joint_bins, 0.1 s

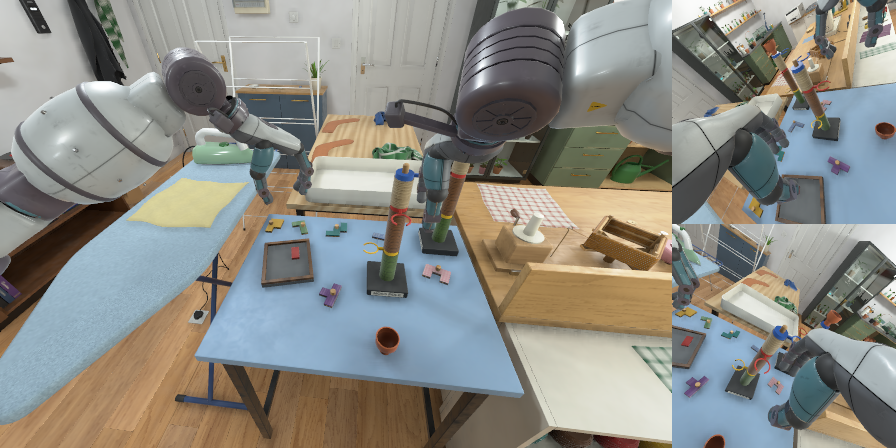R joints 149 36 -108 123 -107 73 -92, 650 -13 1121, 0 0 -100, 100 5 0, 64, tips 21 16 153, 34 100 155, 9 100 155. L joints 85 63 -37 116 81 -80 9, 672 289 1089, -1 0 -100, -81 58 1, 58, tips 22 -19 153, 33 -98 154, 9 -97 154. Torso joints 423. Head 18 38. Camera 223 26 1389, 75 24 -61, 31 -95 0

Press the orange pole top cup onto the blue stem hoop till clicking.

123 128 125 136 119 131 140 137 128 128 128 128 128 128 128 128 128 128 128 128 128 128 128 128 124 128 128 128 128 128 128 128 128 128 128 128 128
